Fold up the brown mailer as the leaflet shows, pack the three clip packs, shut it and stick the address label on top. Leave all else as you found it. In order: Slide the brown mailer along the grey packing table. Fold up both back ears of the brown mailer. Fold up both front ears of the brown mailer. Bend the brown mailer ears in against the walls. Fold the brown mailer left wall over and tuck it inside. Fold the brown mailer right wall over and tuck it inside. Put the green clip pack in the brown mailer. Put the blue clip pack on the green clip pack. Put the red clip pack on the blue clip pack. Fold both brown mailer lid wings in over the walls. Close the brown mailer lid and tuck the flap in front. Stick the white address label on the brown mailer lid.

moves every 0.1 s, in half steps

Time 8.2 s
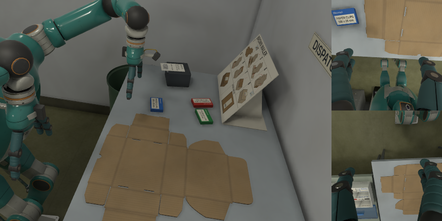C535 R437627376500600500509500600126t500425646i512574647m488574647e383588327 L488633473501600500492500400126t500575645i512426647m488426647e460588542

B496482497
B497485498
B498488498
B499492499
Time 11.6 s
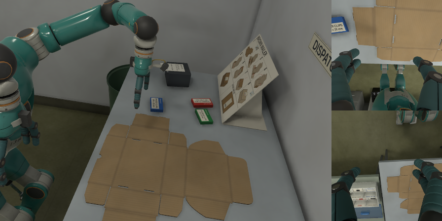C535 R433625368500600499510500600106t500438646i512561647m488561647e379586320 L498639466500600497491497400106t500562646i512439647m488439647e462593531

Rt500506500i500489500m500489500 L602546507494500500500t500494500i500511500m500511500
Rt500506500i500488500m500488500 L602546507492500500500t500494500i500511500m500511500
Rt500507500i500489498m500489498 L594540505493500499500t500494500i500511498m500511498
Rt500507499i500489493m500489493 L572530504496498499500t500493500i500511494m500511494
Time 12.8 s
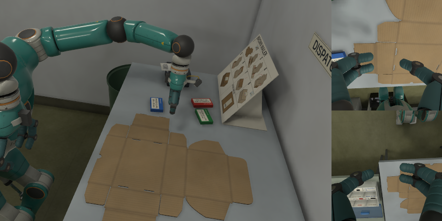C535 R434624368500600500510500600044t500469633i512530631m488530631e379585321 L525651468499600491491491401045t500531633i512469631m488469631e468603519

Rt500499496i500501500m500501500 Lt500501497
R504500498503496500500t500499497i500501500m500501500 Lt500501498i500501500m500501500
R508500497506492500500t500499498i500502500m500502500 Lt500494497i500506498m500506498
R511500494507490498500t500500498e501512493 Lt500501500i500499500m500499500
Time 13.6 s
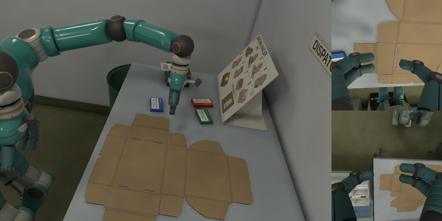C535 R438625366501599511494490599045t500468630i512530630m488530630e380590318 L525651468499600491491491401045t500532630i512470630m488470630e468602519

R532506489518472492500e514530485
R535506489518468492500e516532485
R539508490519466491500e522534485
R542514490521462489500e526538486
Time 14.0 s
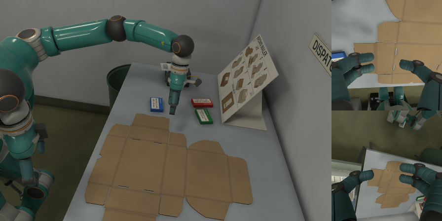C535 R446626364503597525471477593045t500468630i512530630m488530630e384597315 L525651468499600491491491401045t500532629i512470630m488470630e468602519

R546516491521460486500e529538489
R552520494521456484500e535536492
R555520499519454479500e541536494
R557526504518452481500e544536497
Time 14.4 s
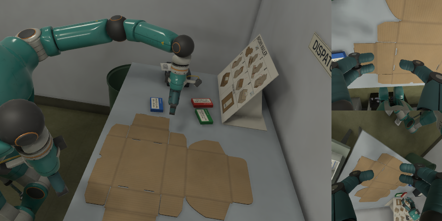C535 R457630363503591541440469574045t500468630i512530630m488530630e392606313 L525651468499600491491491401045t500532629i512470631m488470630e468602519

R558532508516450480500e548534501
R563532512515448475500e554528506
R563534517513448474500e554528509
R563536523512446473500e561520516
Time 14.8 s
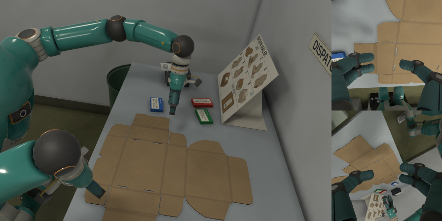C535 R470637366499586552413474541045t500468630i512530630m488530630e404613314 L525651468499600491491491401045t500532629i512470630m488470630e468602519

R562538527509446473500e560512520
R562536533507444471500e563508526
R559536536503444470500e565506530
R558536537500444470500e562500533 Le501500499
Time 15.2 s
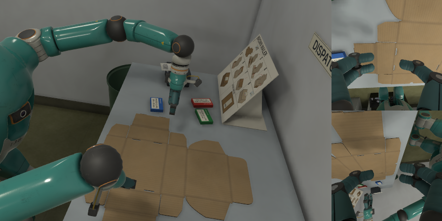C535 R483645373493584554400492500045t500468630i512530630m488530630e418615319 L525651468499600491491491401045t500532629i512470631m488470630e468603519

R555534538499444469500e560490539
R554532536497446470500e555486540
R551528533495446470500e553484543
R546524529492446471500e547478544
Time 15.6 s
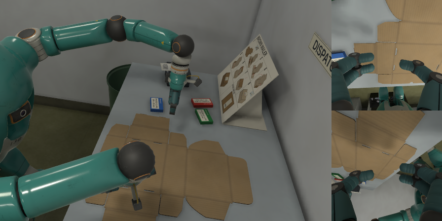C535 R495652380489586549409512460045t500468630i512530630m488530630e430612328 L525651468499600491491491401045t500532629i512470631m488470630e468602519

R543520527489448474500e543476545
R542512522486450474500e541472547
R540508518486450474500e534468545
R539506511486454476500e530468544
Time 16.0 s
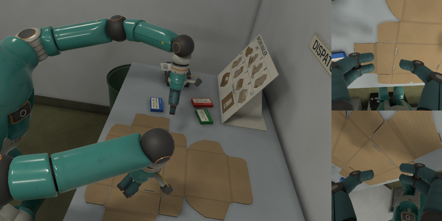C535 R504656385490592537435522427045t500468630i512530630m488530630e439607339 L525651468499600491491491401045t500532629i512470631m488470630e468602519

R534500507484458479500e524470542
R534494504484460479500e518468539
R531492502484462482500e514468538
R528490499484466485500e513470536
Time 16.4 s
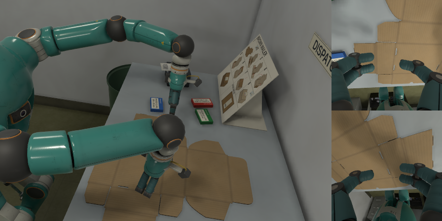C535 R511655386494597523464519409045t500468630i512530630m488530630e444600347 L525651468499600491491491401045t500532629i512470631m488470630e468602519

R524488498485470486500e510474531
R521486498487474488500e507478525
R518486498490478490500e507482522
R514488497491482492500e505482518
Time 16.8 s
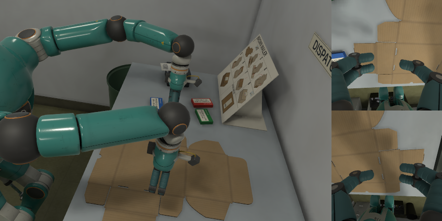C535 R516652385499599513484512402045t500468630i512530630m488530630e446595354 L525650468499600491491491401045t500532629i512470631m488470630e468602519

R511492497491488495500
R507494498494492497500
hold
hold
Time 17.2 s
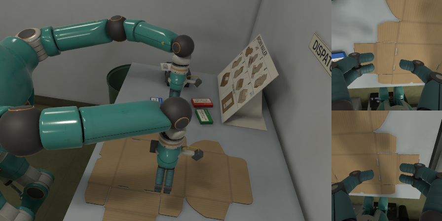C535 R518651384500600509491509401045t500468630i512530630m488530630e446594356 L525651468499600491491491401045t500532629i512470631m488470630e468603519

R497514509499500499500 L498506514
R497530521497500500500 L493514534501500499500
R494558538494502500500 L485528563503500500500
R494580554492502500500 L479540587506500500500
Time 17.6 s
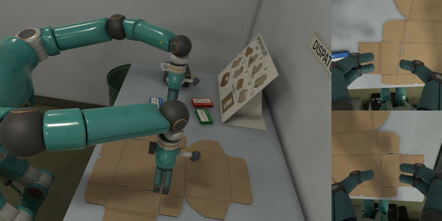C535 R517657389501600506491506401045t500468630i512530630m488530630e448595356 L523654475499600492491492401045t500532629i512470630m488470630e467603527

R492592561492500500500 L477546601506500500500
R492592561492500500500e525528534 L476548606506500500500
R492582550e523522535 L474548607506500500500
R494564536497502500500e515520525 L474546604506500500500
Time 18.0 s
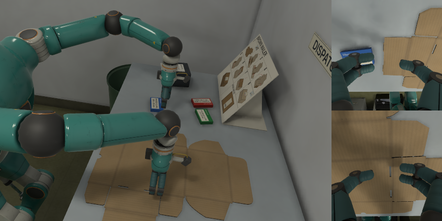C535 R515676401500600501491501400045t500468630i512530630m488530630e453601363 L518664497500600497491497400045t500532629i512470631m488470631e460607546

R498548520 L477546596
R500532511 L480542580503500500500
R502522504 L485540554
R500514503i500500501m500500501 L491536530503500500500
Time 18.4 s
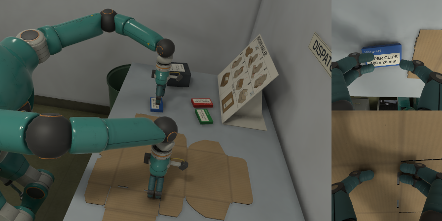C535 R515683404501600500490500401045t500468629i512531630m488531630e454604365 L513673514500600499491499400045t500532629i512470631m488470631e452610557

R500516503 L496534516
L499532507e497500503
Rm500499502 L499524504e500498500
Ri500499502 L501512501e497502503
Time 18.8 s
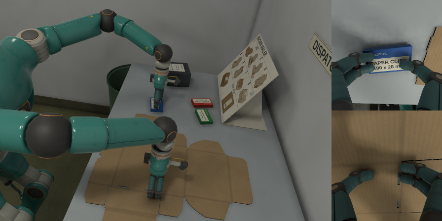C535 R515683404501600500490500401045t500469629i512531629m488531629e454604366 L512679517500600500491500400045t500532629i512470630m488470630e452611559

L500508503
hold
Rm500499503 L500506500i500499501m500499501
Ri500499503
Li500498501m500498501
R500514503 L500506506
L498506511
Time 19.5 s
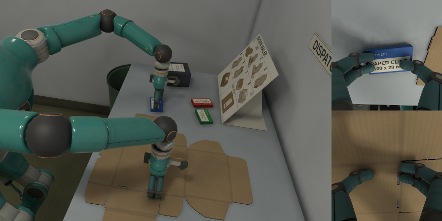C535 R515683404501600499490499401045t500468630i512531630m488531630e454604366 L512680517501600500491500400044t500532629i512470630m488470630e451611559

R502512507 L494506524i500498502m500498502
R500510511 L491504536
R501508520 L489504544m500497502
R502510527 L486506550i500497502m500498501
